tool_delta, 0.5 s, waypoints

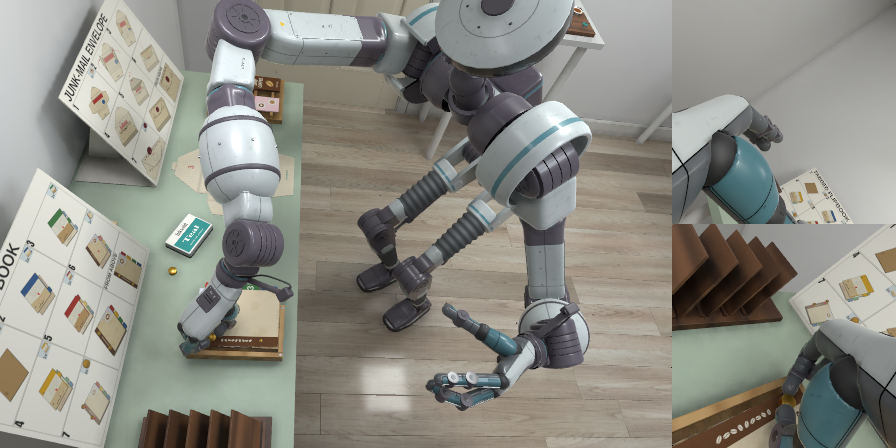R -111 942 362, 0 100 0, -76 0 -65, 4, tips 24 40 133, 27 73 136, 9 55 85. L 303 740 295, -95 -8 30, 29 13 95, 119, tips 21 13 152, 30 -130 154, 6 -130 154. Base. Camera 1773, 12 81 58, 99 -15 0

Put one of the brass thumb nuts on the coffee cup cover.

R498503501500500499496t500503499i501496498m500500500 L500500500 B500500500
